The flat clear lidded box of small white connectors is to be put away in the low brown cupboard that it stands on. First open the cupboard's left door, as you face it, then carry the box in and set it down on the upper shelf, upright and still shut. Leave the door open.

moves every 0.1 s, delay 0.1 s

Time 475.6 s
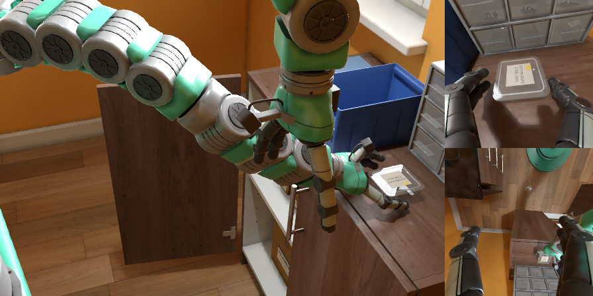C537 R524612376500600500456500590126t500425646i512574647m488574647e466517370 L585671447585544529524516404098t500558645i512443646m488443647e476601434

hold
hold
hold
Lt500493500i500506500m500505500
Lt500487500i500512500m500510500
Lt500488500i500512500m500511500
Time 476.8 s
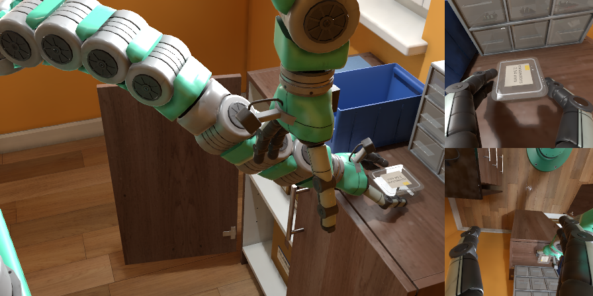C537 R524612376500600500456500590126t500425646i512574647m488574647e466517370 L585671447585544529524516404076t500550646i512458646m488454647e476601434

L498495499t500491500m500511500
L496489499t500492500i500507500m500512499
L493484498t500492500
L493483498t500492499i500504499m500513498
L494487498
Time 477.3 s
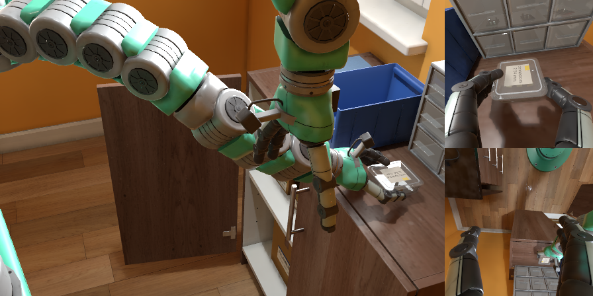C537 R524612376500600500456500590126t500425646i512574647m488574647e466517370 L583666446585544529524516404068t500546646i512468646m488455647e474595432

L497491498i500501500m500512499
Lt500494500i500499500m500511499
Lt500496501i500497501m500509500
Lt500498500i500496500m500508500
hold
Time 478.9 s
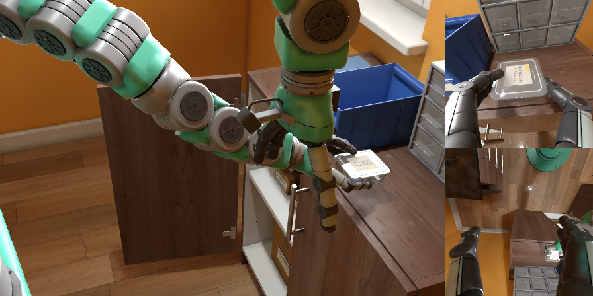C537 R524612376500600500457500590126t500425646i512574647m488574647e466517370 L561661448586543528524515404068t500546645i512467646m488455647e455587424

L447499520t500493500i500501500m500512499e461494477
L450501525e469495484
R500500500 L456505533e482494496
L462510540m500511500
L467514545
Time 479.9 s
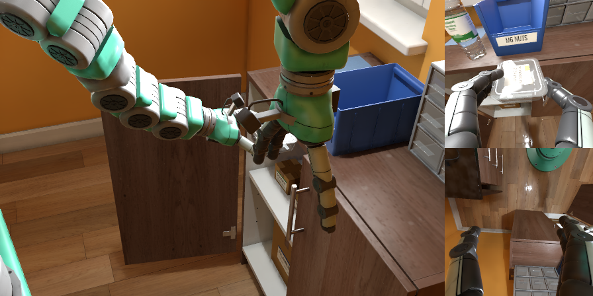C537 R524612376500600500457500590126t500425646i512574647m488574647e466517370 L524670487585544530525516405068t500546645i512467646m488455647e447586439

L481535540e512528537
L488543531e515537532
L493550522m500511499e516545526
L498554515e516549522
L501556511e514550521
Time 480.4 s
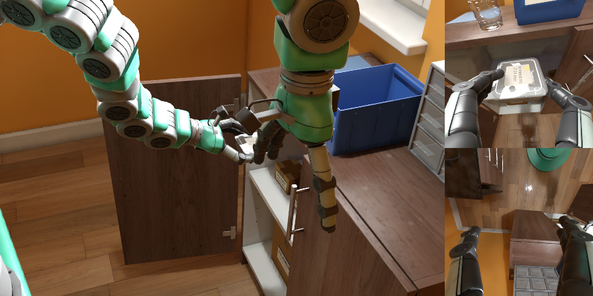C537 R524612376500600500457500590126t500425646i512574647m488574647e466517370 L518693502585544531526516405067t500546645i512468646m488455647e454605454

L503556509t500495500i500499500m500510499e512550521
L503557507e510550524
L503556507e508549527
L502556508e506549531
L503557507t500494500m500511499e503549535
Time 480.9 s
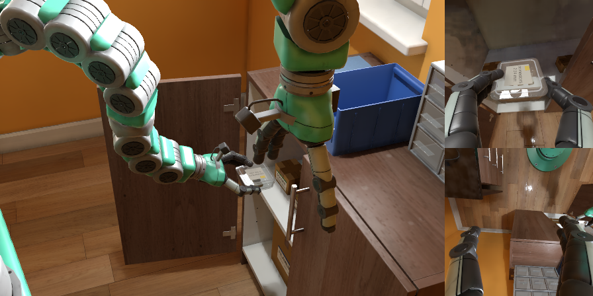C537 R524612376500600500456500590126t500425646i512574647m488574647e466517370 L520722507584544531527516405068t500546645i512468646m488455647e460631467

L504555508499501500500
L508552508
L513548509
L521538510
L528529511
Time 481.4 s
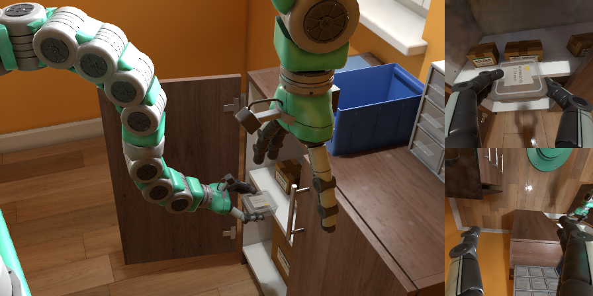C537 R524612376500600500456500590126t500425646i512574647m488574647e466517370 L526747511584544531527516405068t500546645i512467646m488455647e461654486

L531523511
L532516512
L531512511
L528508510
L525506507
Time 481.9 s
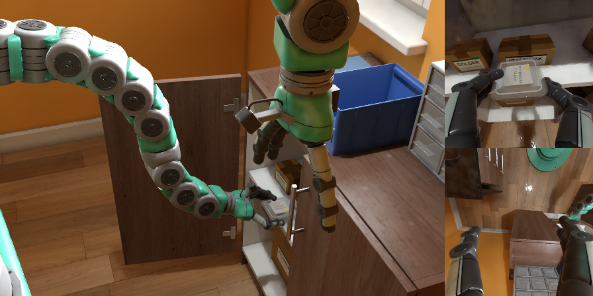C537 R524612376500600500456500590126t500425646i512574647m488574647e466517370 L541756517585544531526516405068t500546645i512467646m488455647e463665496

L521503507
L519502506
L517502505
L511505503
L504507501
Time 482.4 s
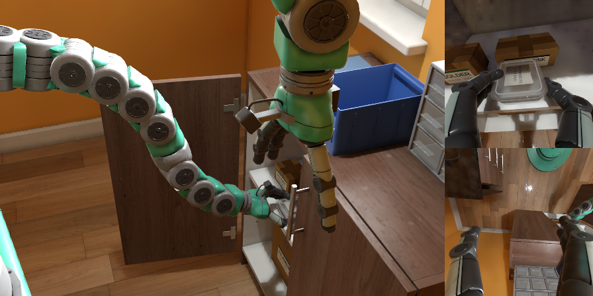C537 R524612376500600500457500590126t500425646i512574647m488574647e466517370 L550758520585544530526516405068t500546645i512467646m488455647e464670499

L502504500
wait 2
Lt500495500m500509500
Lt500498500m500504500
Lt500501500m500499500
Li500499500m500499500
Lt500502500i500497500m500499500
L500500500t500503500i500496500m500498500
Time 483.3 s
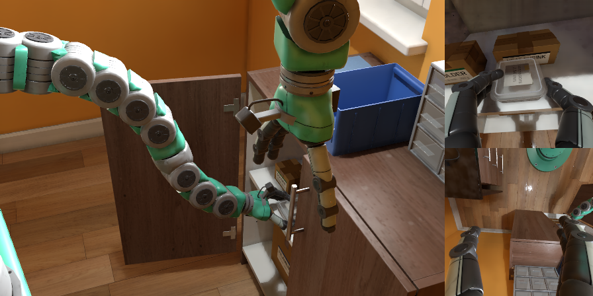C537 R524612376500600500457500590126t500425646i512574647m488574647e466517370 L551759520585544530526516405070t500547645i512467646m488453646e464672499

Lt500505500i500494500m500496500
Lt500509500i500484500m500491500
Lt500510500i500480501m500489500
Lt500506500m500493500
Lt500502500m500498500
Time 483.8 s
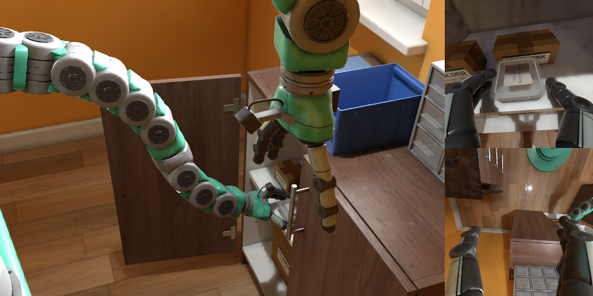C537 R524612376500600500456500590126t500425646i512574647m488574647e466517370 L551759520585544530526516405095t500558646i512448647m488443647e464672499

hold
Li500498500
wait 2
L497499499
L493498497
L485497495
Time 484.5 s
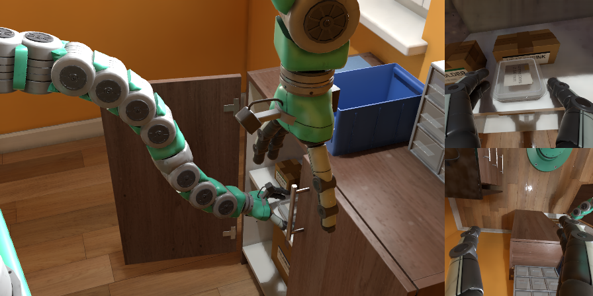C537 R524612376500600500457500590126t500425646i512574647m488574647e466517370 L550759520585544530526516405098t500558646i512443647m488443647e464671499

L477496492
L470493490
L468488488
L464486488
L462483486
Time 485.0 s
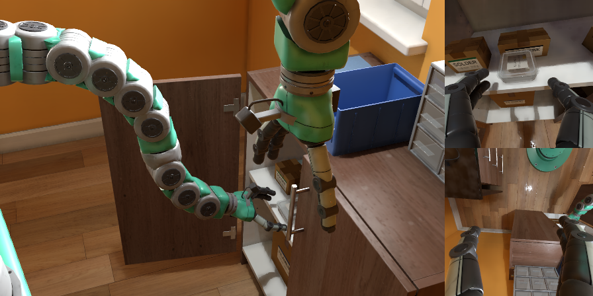C537 R524612376500600500457500590126t500425646i512574647m488574647e466517370 L536755515585544530526515405098t500558646i512443647m488443647e461662494

L465481489
L470484490
L479489493
L488493495
L493498498
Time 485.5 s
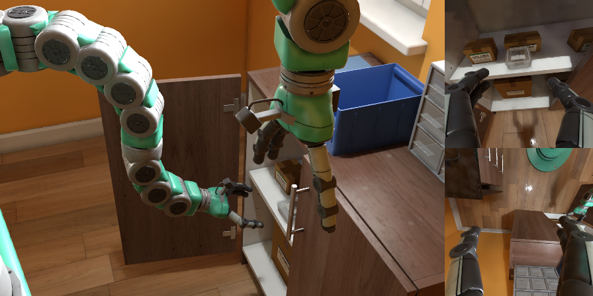C537 R524612376500600500456500590126t500425646i512574647m488574647e466517370 L521747510585544530525515404098t500558646i512443647m488443647e458653484

hold
hold
L500500499
hold
hold
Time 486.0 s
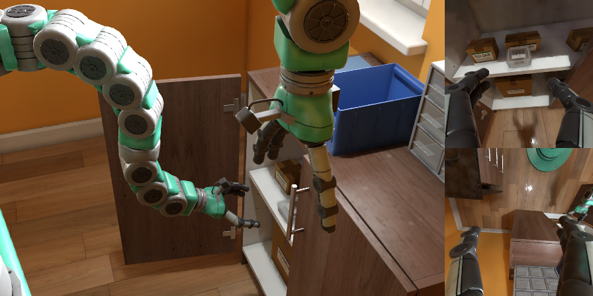C537 R524612376500600500457500590126t500425646i512574647m488574647e466517370 L520747510585544530526516405098t500558646i512443647m488443647e458653483

hold
L500501499
hold
hold
hold
hold
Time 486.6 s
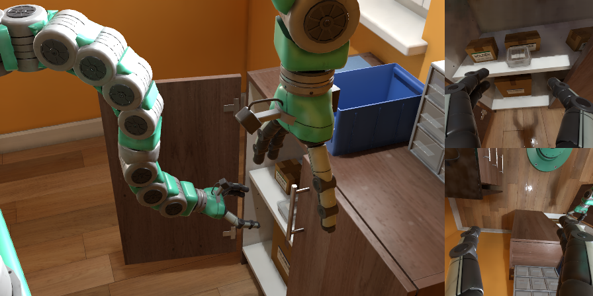C537 R524612376500600500456500590126t500425646i512574647m488574647e466517370 L520747510585544530526516405098t500558646i512443647m488443647e458653483

hold
hold
hold
hold
hold
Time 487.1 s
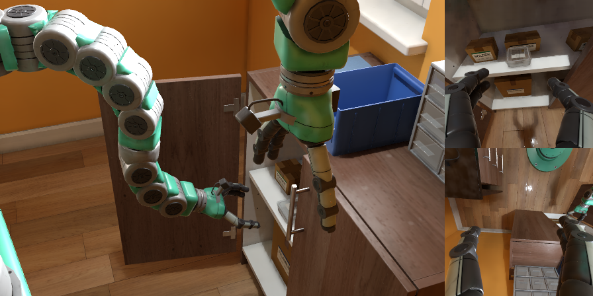C537 R524612376500600500456500590126t500425646i512574647m488574647e466517370 L520747510585544530526516405098t500558646i512443647m488443647e458653483

done
